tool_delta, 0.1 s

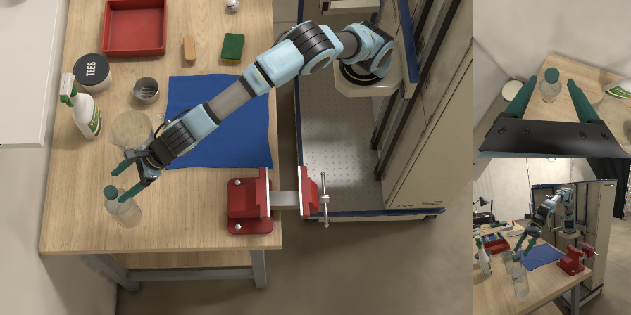R -387 1376 515, -73 65 -23, -30 0 95, 64. Camera 1612, -6 92 39, 100 6 0

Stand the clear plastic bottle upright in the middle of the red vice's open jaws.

R504499528501500499495
